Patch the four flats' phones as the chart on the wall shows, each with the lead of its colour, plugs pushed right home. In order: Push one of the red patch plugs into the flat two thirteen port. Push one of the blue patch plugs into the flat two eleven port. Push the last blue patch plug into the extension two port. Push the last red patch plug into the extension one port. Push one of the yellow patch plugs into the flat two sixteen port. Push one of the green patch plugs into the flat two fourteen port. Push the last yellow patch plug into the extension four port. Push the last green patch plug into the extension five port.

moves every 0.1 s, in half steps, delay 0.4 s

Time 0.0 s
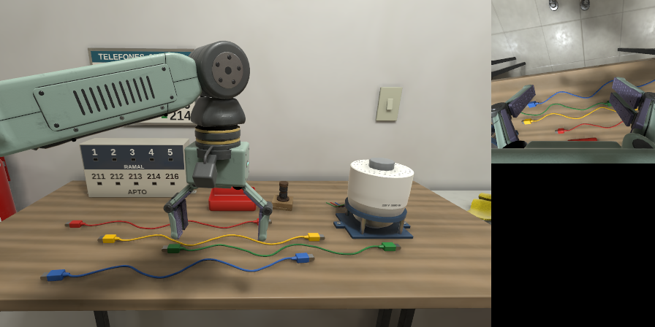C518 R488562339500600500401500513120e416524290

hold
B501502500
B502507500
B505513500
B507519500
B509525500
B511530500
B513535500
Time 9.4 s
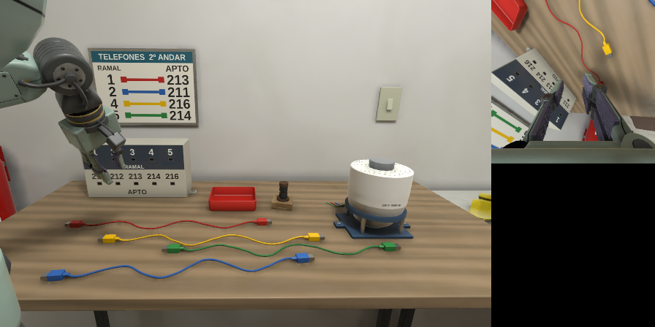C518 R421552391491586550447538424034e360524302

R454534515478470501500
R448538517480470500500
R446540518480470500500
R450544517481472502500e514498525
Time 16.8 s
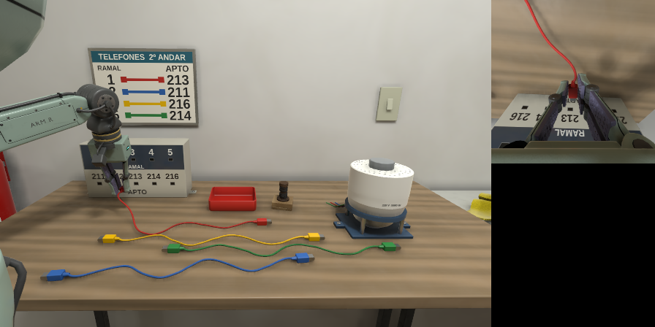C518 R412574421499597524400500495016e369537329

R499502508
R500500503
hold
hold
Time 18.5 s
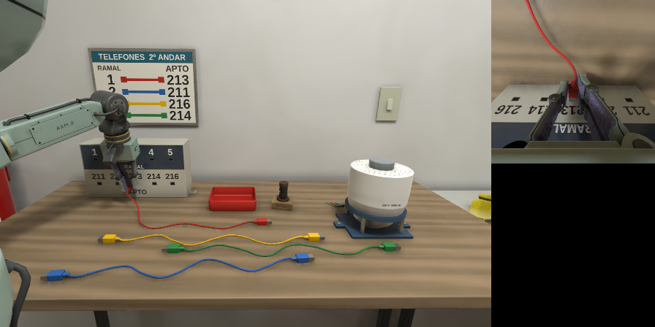C518 R411578435500597524400500498016e376540339

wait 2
R500500510503500500500
R499500516
R498500521
R501502524506500501500
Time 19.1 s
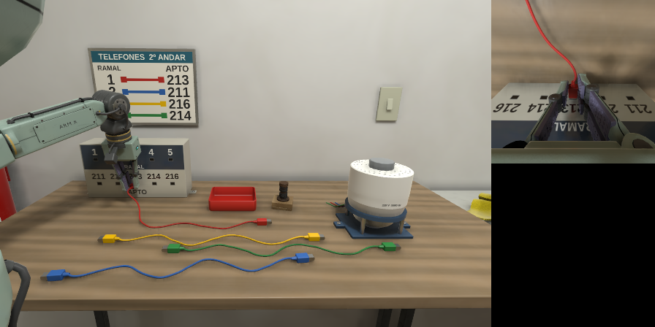C518 R411578436500597523400500498016e377539341

R500502517
R500502517507500500500
hold
hold
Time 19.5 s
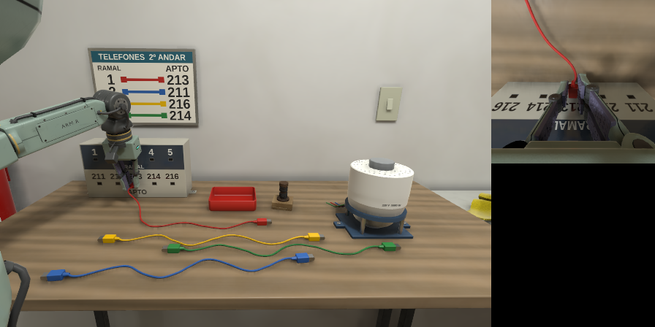C518 R411578437500597523400500499016e379540342

R498500511
R499500506504500499500
R500500500
R502500499503500500500
hold
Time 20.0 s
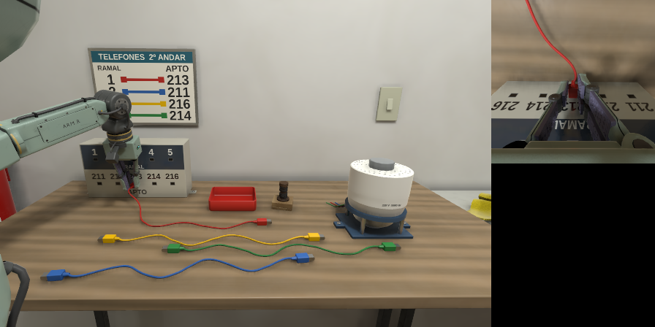C518 R411578437499597523400500498016e379540342

hold
hold
hold
R500498497
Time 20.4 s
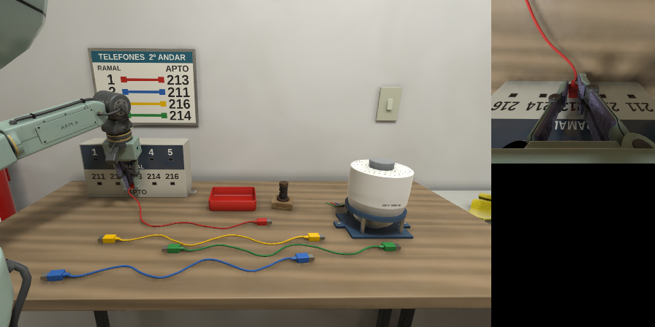C518 R411578437499597525400500498016e378540341

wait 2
R502498496499502498512
hold
R502500499500500500500
hold
R498488491
R498466474
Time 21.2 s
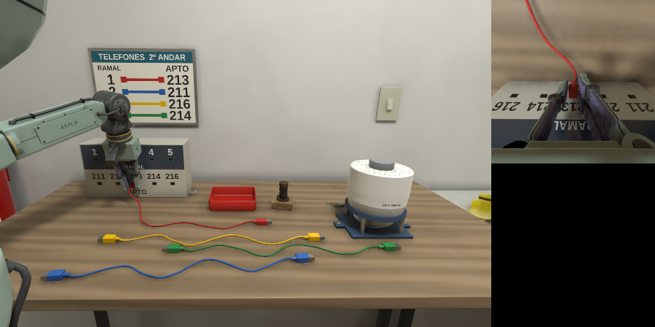C518 R412578437500597524400500499020e378540341

R500460453500492500506e480474470
R501470434500480500500e472470456
R503484428500470500500e471478454
R501494429497466500500e473484458
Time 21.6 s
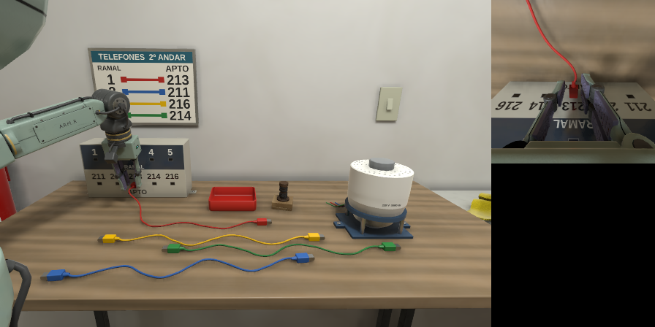C518 R412576435500597525400500499028e377540340

R501502434497464500500e478488464
R502504439499462498500e482486466
R502502443499464498500e486484468
R502502443497464500500
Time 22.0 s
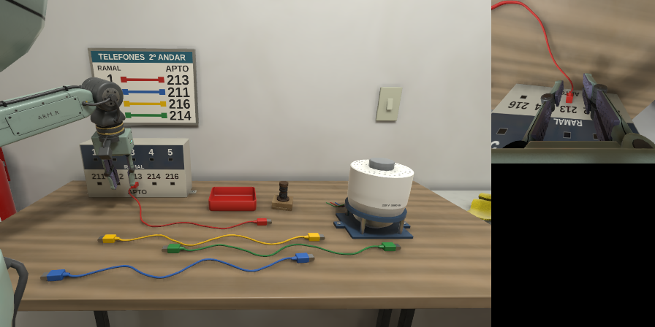C518 R412570421495597525402500482034e371534332

R501502444498464501500
R500502447500464500500
R502502449499464498500
R503502450497464500500e496482478
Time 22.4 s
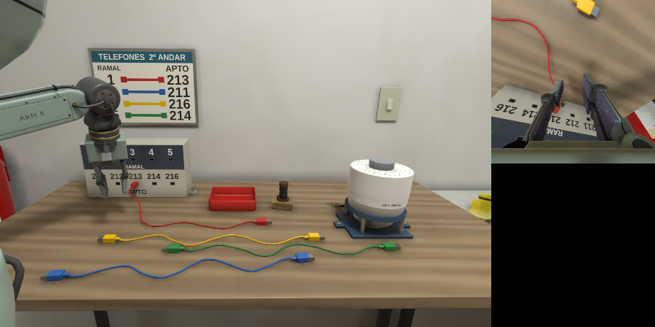C518 R412571408489597522410500456034e367531324

R501502452497464500500e498478477
R501502452500464500500
R503502450500464500500
R501502452499464498500
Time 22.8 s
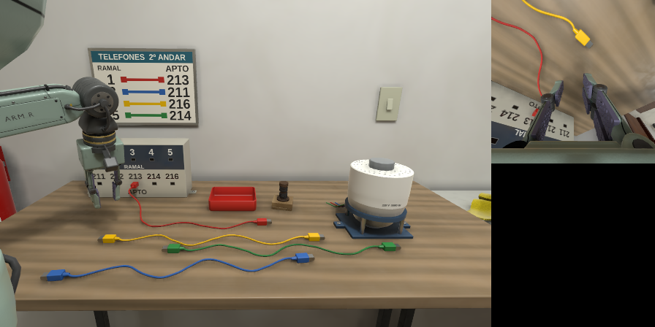C518 R412571396484597518426500433034e365529318

R500502450497464500500
R502502449498464501500
R502502446500464500500
R501502444499464498500e494496475
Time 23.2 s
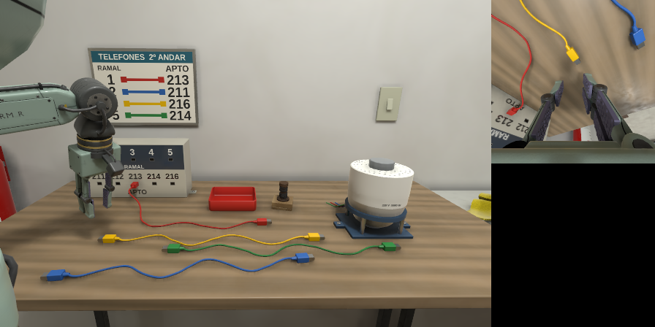C518 R413571385479597514447500415034e364524313

R499502446499464498500e488510481
R501502442499464498500e489508478
R502506439498466501500
R500512437498466501500
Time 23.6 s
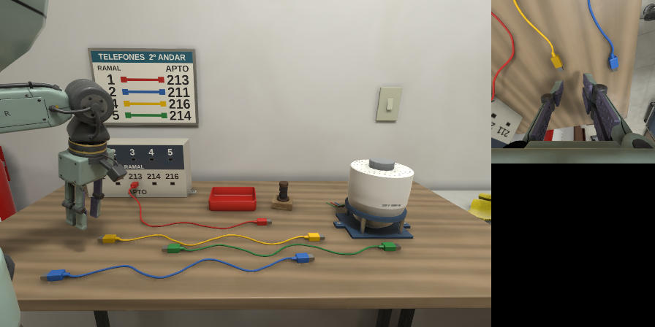C518 R413572374476597507472501404034e363522307

R501518444500470500500
R500526460499480498500
R500528477499488498500
R501520492
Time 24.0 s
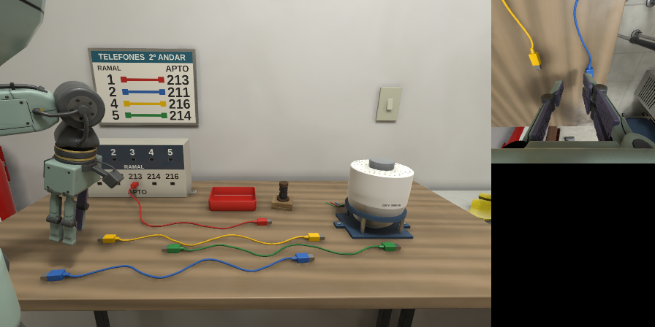C518 R413573361475597501499500400034e361522302

R500512497
R500508500
hold
hold
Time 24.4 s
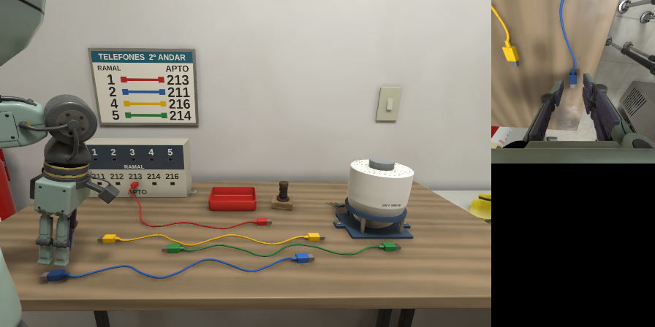C518 R413578353476597497513500401034e359522296

hold
hold
hold
R498500501
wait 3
R498518501500502500494
R496534501500504500500
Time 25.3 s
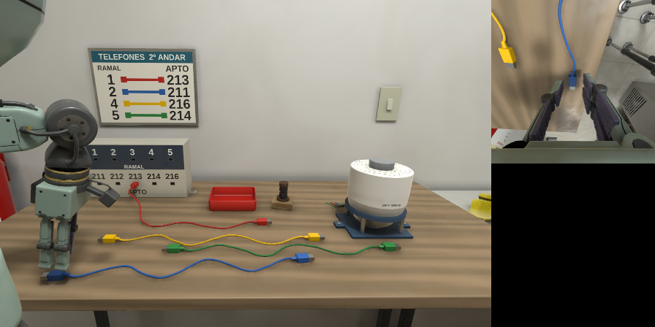C518 R413580353476597497513500401034e359523296

R496536501
R499530498498502501500
R500522500
R501514502
hold
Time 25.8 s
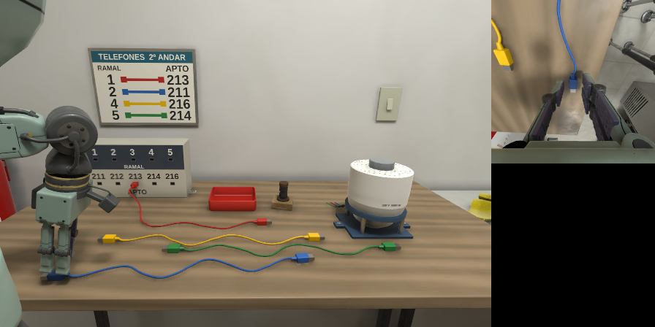C518 R412583353476597498511500401028e358525296

R500502500
R500502500502500499472
hold
hold
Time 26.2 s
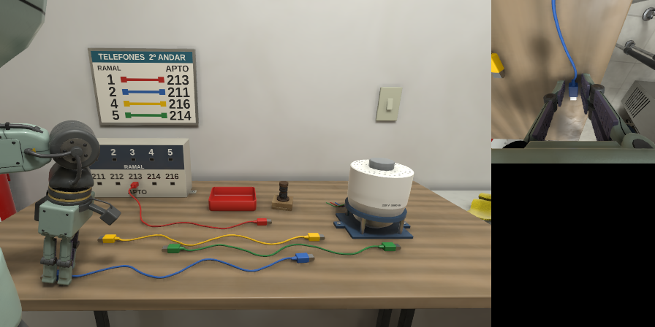C518 R412589353476597497510499401028e358527297

hold
hold
hold
hold
